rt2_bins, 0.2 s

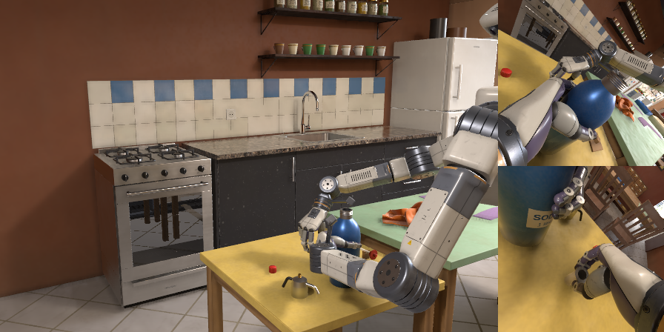R 630 -29 56, 0 -1 -100, 9 100 -1, 20, tips 15 28 124, 24 63 125, 6 64 125, -10 40 64, -21 39 58. L 477 34 139, -26 -94 -21, -96 27 -1, 85, tips 16 2 124, 21 -98 125, 4 -98 125, -13 -97 122, -28 -95 107. Base. Camera -151 1212 641, 64 -74 -20, -76 -65 -1

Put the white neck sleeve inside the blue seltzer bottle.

0 128 128 140 128 128 128 240 128 128 128 128 127 128 128 127 128 128 128 126 128 129 127 128 128 128 128 128 128 68 128 128 128 128 128 128 128 128 128 128 128 128 128 128 128 128 128 128
